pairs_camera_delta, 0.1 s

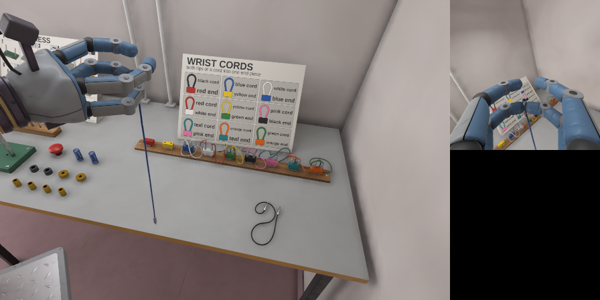R -129 -121 373, 70 -44 56, 68 65 -34, 19, tips 18 -11 141, 18 24 147, -18 9 130, -18 -9 131. Camera 622, 3 -74 -67

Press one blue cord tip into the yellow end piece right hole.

grip=-1 thumb thumb_x=+0 thumb_y=+0 thumb_z=+0 index index_x=+0 index_y=+0 index_z=+0 middle middle_x=+0 middle_y=-28 middle_z=-23 ring ring_x=+0 ring_y=+29 ring_z=-24
